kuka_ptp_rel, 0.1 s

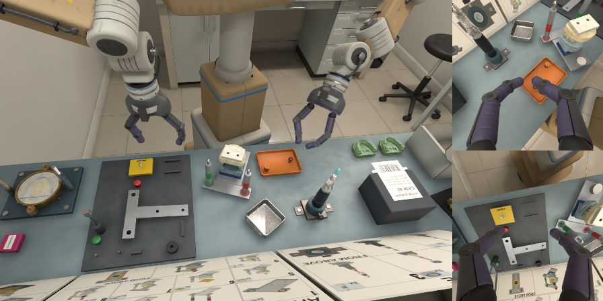R joints 69 60 -102 129 -69 -26 95, 228 -320 138, 0 5 -100, 51 86 4, 77, tips 0 -47 146, 0 47 147. L joints 37 30 -78 98 -25 -30 142, 360 31 103, 32 -59 -74, -88 -48 0, 12, tips 0 15 146, 0 -14 147. Torso joints 708. Base. Camera 677 -378 630, -55 30 -78, 44 90 4

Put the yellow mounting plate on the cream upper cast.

R: PTP_REL {A1 -1.08, A2 1.85, A3 -2.66, A4 -2.00, A5 4.31, A6 -1.33, A7 -7.91}
R: GRIP(77.9)
L: PTP_REL {A1 -0.03, A2 -0.06, A3 -0.03, A4 -0.22, A5 0.09, A6 0.13, A7 -0.11}
L: GRIP(12.3)
